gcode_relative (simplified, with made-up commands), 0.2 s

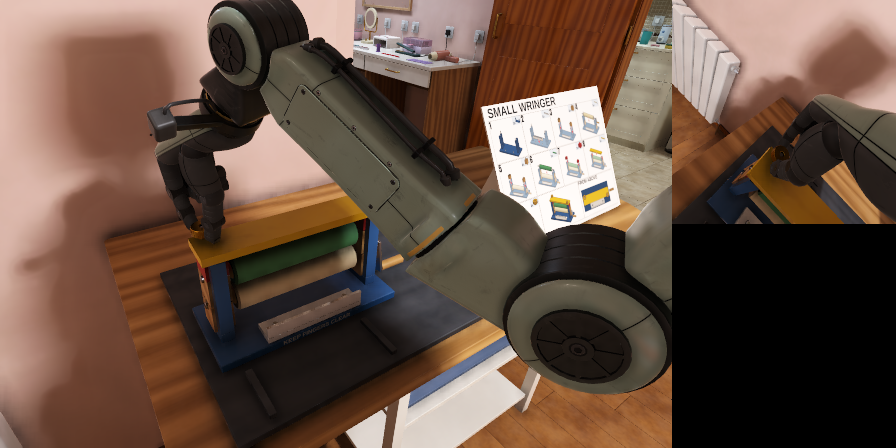R 702 276 195, 0 0 -100, 97 25 0, 13, tips 19 33 149, 22 75 151, 8 54 86, -13 50 77. Base. Camera 219 388 474, 71 -48 -51, -55 -84 2

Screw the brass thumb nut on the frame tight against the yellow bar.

G91 G1 X0.0 Y0.0 Z0.0 A0.0 B0.0 C0.0 S13.4
M100 (thumb) -2.9 -14.9 2.5
M100 (index) -2.3 15.3 2.9
